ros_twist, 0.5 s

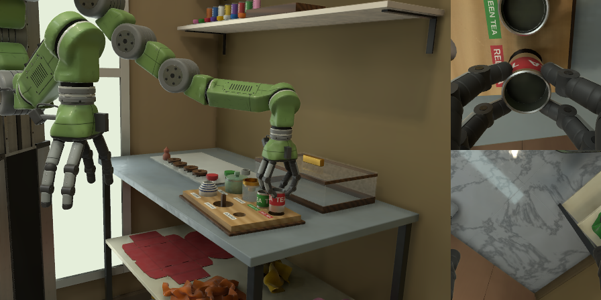R 323 -374 209, 0 0 -100, 0 100 0, 126, tips 18 -74 147, 18 74 147, -18 74 147, -18 -74 147. L 640 120 90, 0 3 -100, 83 55 1, 23, tips 19 20 146, 18 -19 146, -18 -20 146, -18 20 146. Base. Camera 706 -1048 429, -18 96 -19, 98 19 3

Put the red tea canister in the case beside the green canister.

right_twist: {linear: {x: 0.000, y: 0.000, z: 0.000}, angular: {x: 0.00, y: 0.00, z: 0.00}}
right_gripper: {position: 0.126}
right_thumb: {thumb_x: 0.000, thumb_y: 0.000, thumb_z: 0.000}
right_index: {index_x: 0.000, index_y: 0.000, index_z: 0.000}
right_middle: {middle_x: 0.000, middle_y: 0.000, middle_z: 0.000}
right_ring: {ring_x: 0.000, ring_y: 0.000, ring_z: 0.000}
left_twist: {linear: {x: 0.001, y: 0.001, z: -0.019}, angular: {x: 0.00, y: 0.00, z: 0.00}}
left_gripper: {position: 0.009}
left_thumb: {thumb_x: 0.000, thumb_y: 0.000, thumb_z: 0.000}
left_index: {index_x: 0.000, index_y: 0.000, index_z: 0.000}
left_middle: {middle_x: 0.000, middle_y: 0.000, middle_z: 0.000}
left_ring: {ring_x: 0.000, ring_y: 0.000, ring_z: 0.000}
cmd_vel: {linear: {x: 0.000, y: 0.000}, angular: {z: 0.000}}
